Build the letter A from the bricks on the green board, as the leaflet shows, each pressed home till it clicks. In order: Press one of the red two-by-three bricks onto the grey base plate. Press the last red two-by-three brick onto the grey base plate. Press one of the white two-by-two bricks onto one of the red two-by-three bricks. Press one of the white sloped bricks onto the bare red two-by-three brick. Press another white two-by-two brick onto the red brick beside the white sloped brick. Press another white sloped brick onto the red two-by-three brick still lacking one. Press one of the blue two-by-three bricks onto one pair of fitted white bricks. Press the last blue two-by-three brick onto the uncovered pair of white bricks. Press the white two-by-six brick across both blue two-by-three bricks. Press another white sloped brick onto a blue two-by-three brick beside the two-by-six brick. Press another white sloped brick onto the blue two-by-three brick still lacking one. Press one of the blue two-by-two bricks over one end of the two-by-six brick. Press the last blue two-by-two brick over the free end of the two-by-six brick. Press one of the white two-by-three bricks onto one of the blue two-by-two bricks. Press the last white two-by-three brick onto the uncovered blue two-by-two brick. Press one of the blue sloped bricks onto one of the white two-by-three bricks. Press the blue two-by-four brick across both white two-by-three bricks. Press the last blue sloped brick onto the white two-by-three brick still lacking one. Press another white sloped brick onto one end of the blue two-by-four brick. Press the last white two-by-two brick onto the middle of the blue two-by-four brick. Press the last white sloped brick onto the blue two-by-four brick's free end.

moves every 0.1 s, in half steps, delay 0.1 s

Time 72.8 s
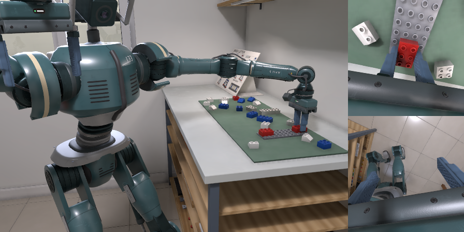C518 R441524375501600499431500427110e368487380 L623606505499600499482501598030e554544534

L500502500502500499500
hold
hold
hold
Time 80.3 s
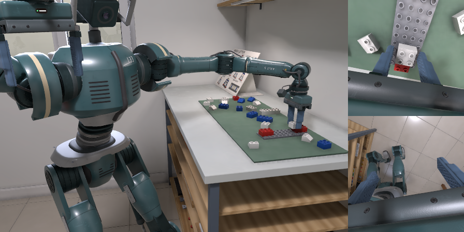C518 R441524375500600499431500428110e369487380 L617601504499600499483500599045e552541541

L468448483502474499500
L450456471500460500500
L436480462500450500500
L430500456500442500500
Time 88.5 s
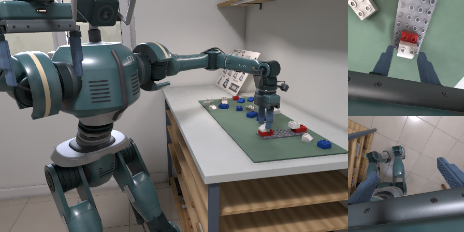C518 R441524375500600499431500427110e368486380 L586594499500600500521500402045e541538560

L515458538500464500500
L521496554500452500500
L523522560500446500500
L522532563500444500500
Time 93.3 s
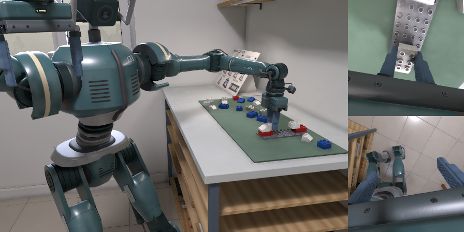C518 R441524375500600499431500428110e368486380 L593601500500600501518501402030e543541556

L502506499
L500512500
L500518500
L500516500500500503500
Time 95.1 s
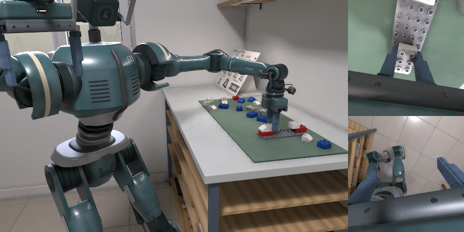C518 R441524375500600499431500428110e368486380 L593602500500600500518500402030e543541556

hold
hold
L500494500
L502480499500502500500
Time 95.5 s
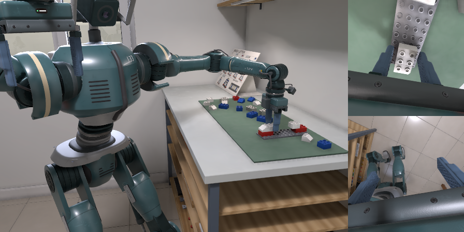C518 R441524375500600499431500427110e368486380 L593602500499600500518500402045e543541556

L508462497499508498500
L522442489500520500500
L538438481500534500500
L555460474500550500500
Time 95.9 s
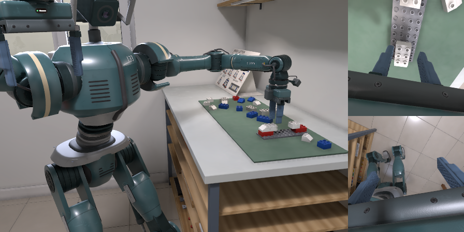C518 R441524375500600499431500428110e368486380 L598590497500600500503500400045e546540552

L567490470502560499500
L572512466500564500500
L572528466500564500500
L569540469499562498500
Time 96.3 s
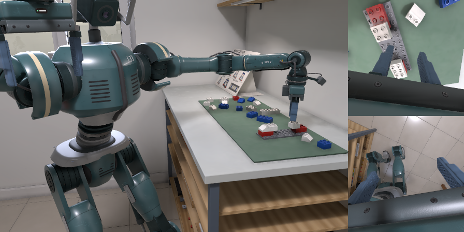C518 R441524375500600499431500427110e368486380 L613591490499600500457500410045e554543536

L558546471500554497500
L541546481500536497500
L523536491500520497500
L510520497
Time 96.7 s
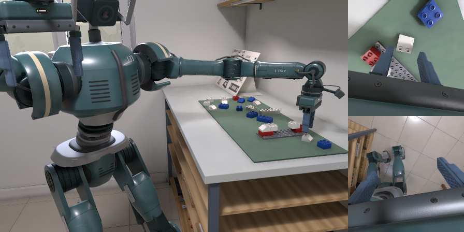C518 R441524374500600499431500427110e368486380 L622601486500600500433500426045e557545524

hold
hold
L501518502
L501536502
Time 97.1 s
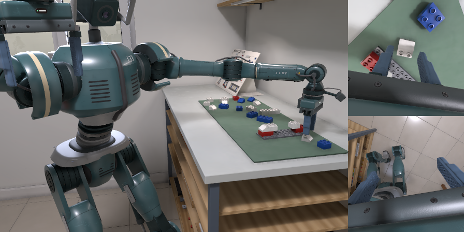C518 R441524375500600499431500427110e368486380 L622602486501600501432501426045e557546524

L500536500
L500526500
L500514500
hold
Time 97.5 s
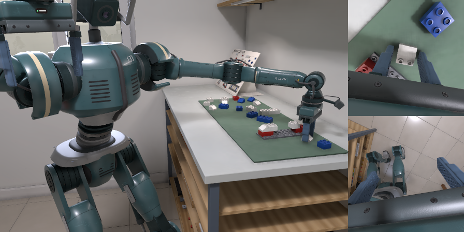C518 R441524375500600499431500427110e368486380 L622609486500600501432501426045e557548523

hold
L500500500500500500460
L500500500500500500460
L500500500500500500461
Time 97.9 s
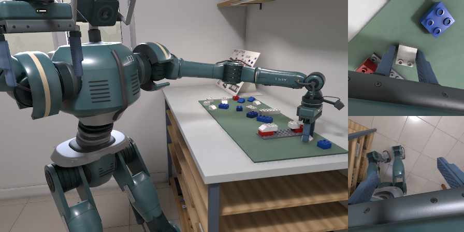C518 R441524375500600499431500427110e368486380 L622609486500600501432501426031e557548523

hold
L500496500
L501484502500498500500
L502468506500492500500
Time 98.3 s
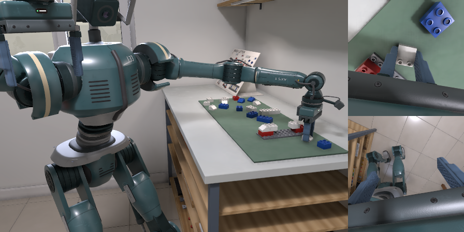C518 R441524375500600499431500427110e368486380 L622608486500600501432501426031e557548523

L501450519500476500500
L502440530500460500500
L503446539498448501500
L506460543498442501500
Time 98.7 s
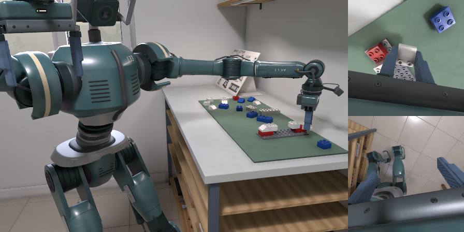C518 R441524375500600499431500427110e368486380 L623597491501600500451501413031e556545526

L507474544500438500500
L507486544500438500500
L507504544501442502500
L506520540501448502500
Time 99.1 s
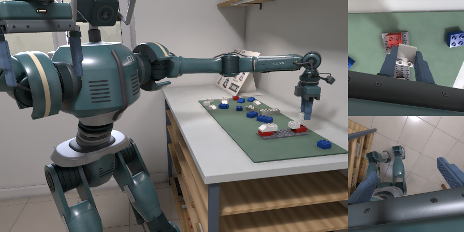C518 R441524375500600499431500427110e368486380 L624592500500600500495500400031e556542531

L504532527502464499500
L502536513502482499500
L500524503500492500500
hold
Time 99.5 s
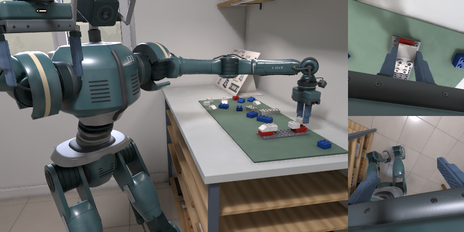C518 R441524375500600499431500427110e368486380 L625599506500600501519501402031e555545533

L500500500
hold
L500502500
L500510500500502500500
L498516501
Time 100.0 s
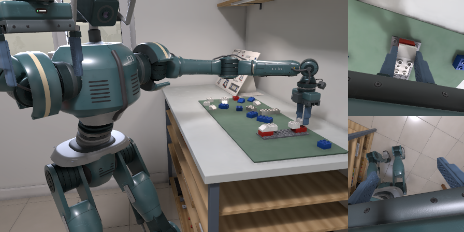C518 R441524375500600499431500427110e368486380 L625600506500600501519501402031e555545533

L497514502500502500500
L496506501
hold
L500502497
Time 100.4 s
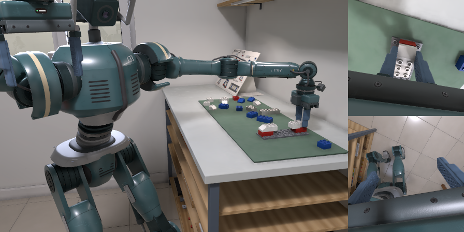C518 R441524375500600499431500427110e368486380 L624602506500600501518500402031e554545534

hold
L500504500
L500514500
L500524500500500503500
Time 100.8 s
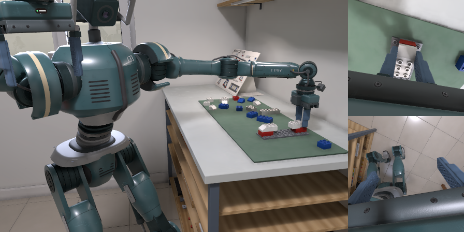C518 R441524375500600499431500427110e368486380 L624602506500600501518500402031e554545534

L500526500
L500524500501500504500
L500514500500500503500
L500504500500500500500
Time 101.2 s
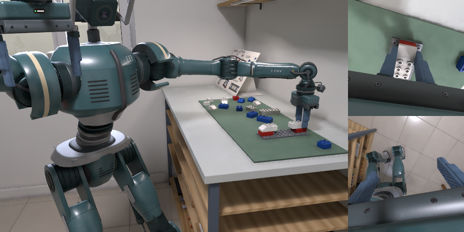C518 R441524375501600499431500427110e368486380 L624602506500600500518500402031e555546533

L500502500
hold
hold
hold
L500502500500500500514
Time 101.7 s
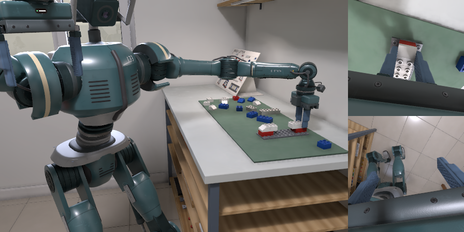C518 R441524375500600499431500428110e368487380 L624602506500600500518500402031e554546534

hold
hold
hold
L500496500
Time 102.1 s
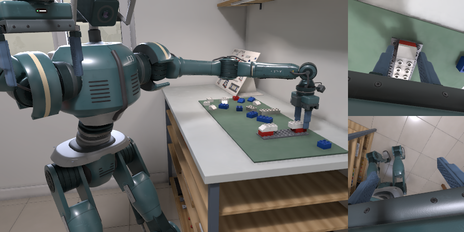C518 R441524375500600499431500427110e368486380 L624603506500600500518500402045e554546534

L500482500
L498464504500502500500
L490440514500504500500
L481424528500506500500
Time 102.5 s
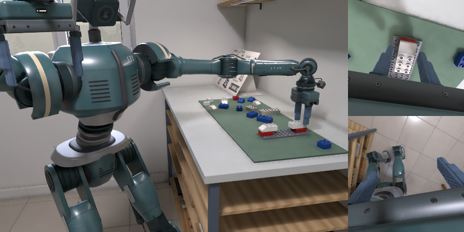C518 R441524375500600499431500427110e368486380 L624595507500600500516500401045e554543536

L467432550500510500500
L452452571500516500500
L445476585500518503500
L441496590500520503500
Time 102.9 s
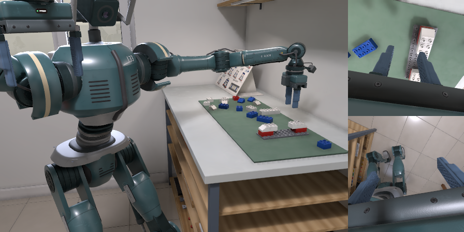C518 R441524375500600499431500427110e368486380 L616584519501600500508500400045e549540547

L440510589500520500500
L440516589500520500500
L441518590498520501500e431480568
L441518590498520501500e431484558
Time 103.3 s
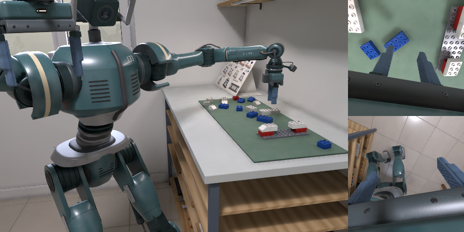C518 R441524375500600499431500428110e368486380 L603585539501600501492501400045e535536566

L440518589498520501500
L440520589500520503500
L441518590500520500500
L441518590500520500500e428490534
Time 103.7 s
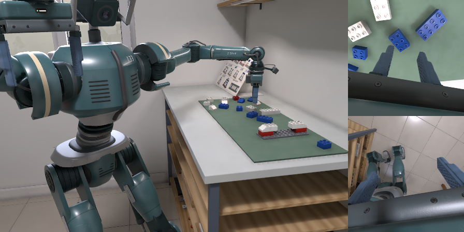C518 R441524375500600499431500428110e368487380 L590589559500600500477500403045e519532578

L440518589500518500500e434494527
L442520588500520500500e437496522
L443520589500520500500e439498518
L443520589500520500500e444502515
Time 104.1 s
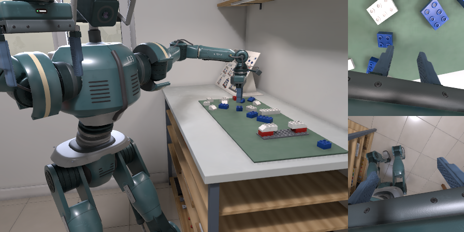C518 R441524375500600499431500427110e368487380 L577593579501600500462501407045e504530584

L445522585500518500500
L449524577500518500500
L460526558500514500500
L477524536500508500500
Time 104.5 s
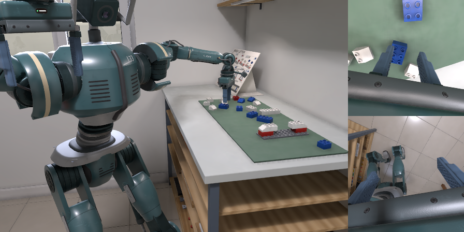C518 R441524375500600499431500427110e368486380 L566598598501600500450501414045e493530587

L490514517
hold
hold
L501516504
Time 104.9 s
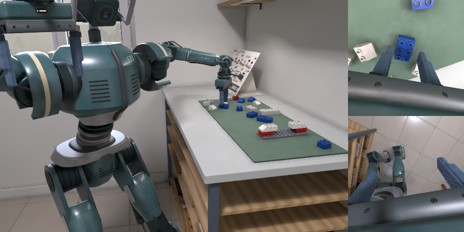C518 R441524375500600499431500427110e368486380 L564601601501600500448501415045e491531587

L503530508500502500500
L503530505
L502522499
hold
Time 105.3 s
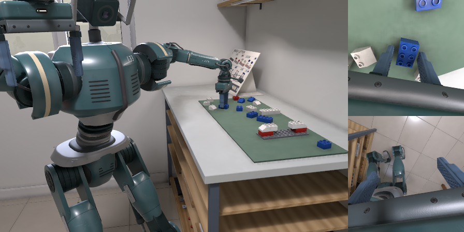C518 R441524375500600499431500427110e368486380 L564606602500600500447500415045e492532587

L500502500
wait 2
L500500500500500500460
L500500500500500500460
L500500500500500500460
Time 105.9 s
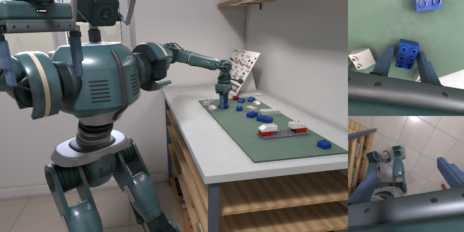C518 R441524375500600499431500427110e368486380 L564607602501600500447501415039e492533587

L500500500500500500466
hold
hold
hold
L502490489500498500500e498504501
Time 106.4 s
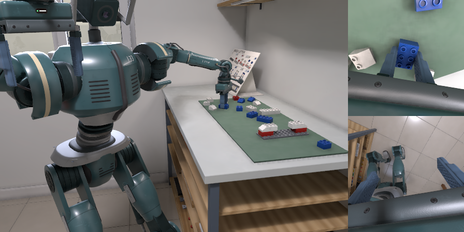C518 R441524375500600499431500427110e368486380 L564607602501600500447501415031e492533587

L507478475500494500500
L513472452500490500500
L520470427501484502500
L524470412501482502500
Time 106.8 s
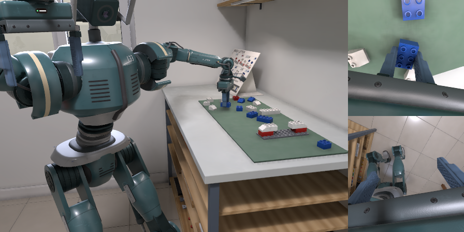C518 R441524375500600499431500427110e368486380 L566602594501600501452501412031e492532587

L525472407500480500500e524494495
L526474406498480501500e530498494
L528476404498480501500e536498492
L527480403500480500500e542502490
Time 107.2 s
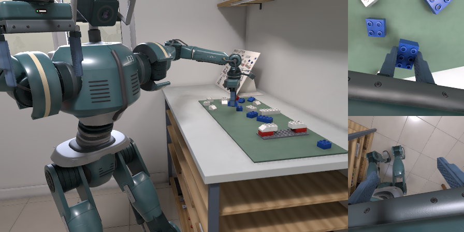C518 R441524375500600499431500428110e368486380 L572596573500600500466500406031e497529586

L527482403500480500500e545504488
L528484402500480500500e550504484
L527486403500478500500e557506480
L527488403500478500500e563514475
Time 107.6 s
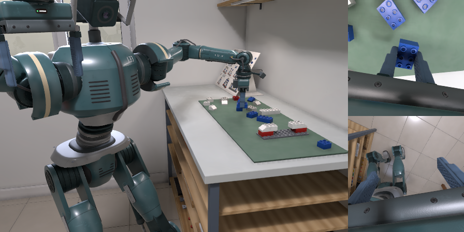C518 R441524375500600499431500428110e368487380 L578592548500600500483500401031e511530582

L527492403500480500500
L528494402500480500500
L528496402500478500500
L528498402502478499500
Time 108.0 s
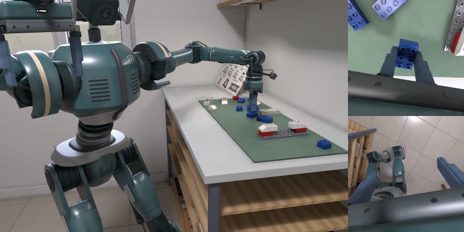C518 R441524375500600499431500427110e368486380 L584591526500600500499500400031e526533574

L528500402502480499500
L528504404499480498500
L524508412499482498500
L517514434500486500500
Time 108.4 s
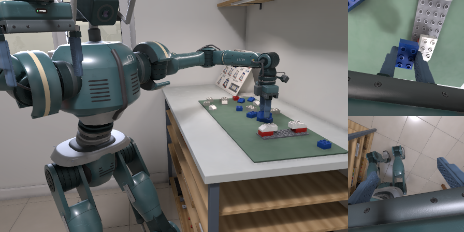C518 R441524375500600499431500427110e368486380 L589592507500600500513500401031e537536565

L513518459500490500500
L506512481
hold
hold
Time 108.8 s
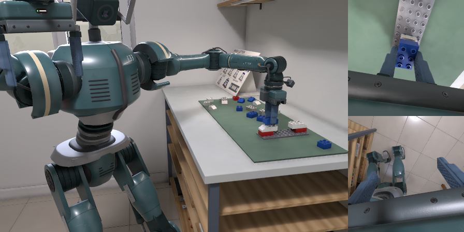C518 R441524375500600499431500427110e368486380 L591594499500600500519500402031e543539557

hold
L501506502500502500500
L503512500
L498510501
L496504501
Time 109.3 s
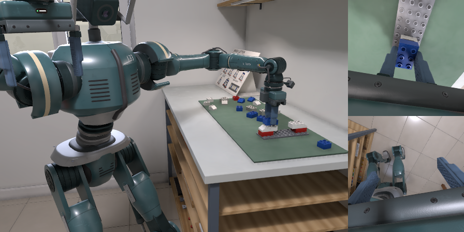C518 R441524375500600499431500427110e368486380 L591596499500600500518500402031e543539557

L497504500
L499502498
hold
L500506500
L500516500
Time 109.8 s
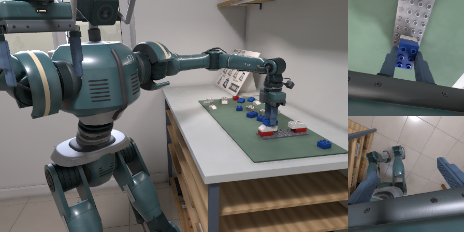C518 R441524375500600499431500427110e368486380 L591596499501600500518500402031e543539557

L500526500501500502500
L500528500
L500524500501500504500
L500514500501500502500
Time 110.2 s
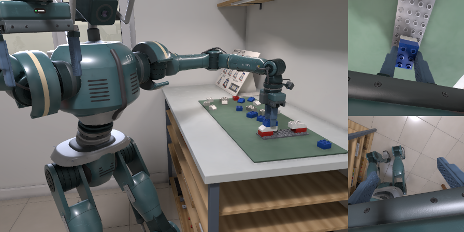C518 R441524375501600499431500427110e368486379 L591597499501600500518500402030e543539557

L500504500
L500502500
L500502500500500500500
hold
